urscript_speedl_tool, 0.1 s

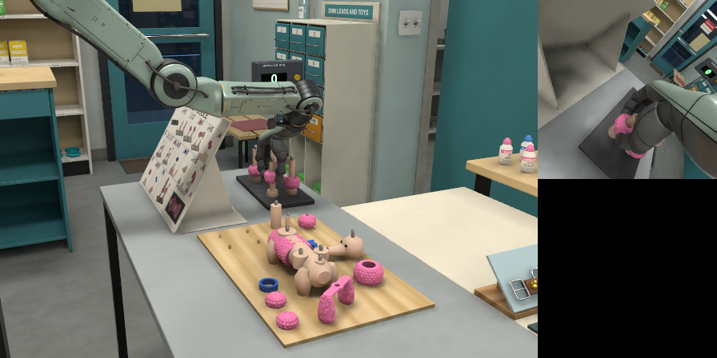R 12 467 1450, 0 100 0, -54 0 84, 36, tips 20 28 148, 31 83 150, 8 84 149, -14 52 67. Camera 1327, 0 32 95, 100 0 0

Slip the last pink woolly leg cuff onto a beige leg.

speedl(in_tool([0.003, -0.003, 0.051, 0.00, 0.00, 0.00]), a=5)
rq_move(207)
set_thumb([0.000, 0.000, 0.000])
set_index([0.000, 0.000, 0.000])
set_middle([0.000, 0.000, 0.000])
set_ring([0.000, 0.000, 0.000])
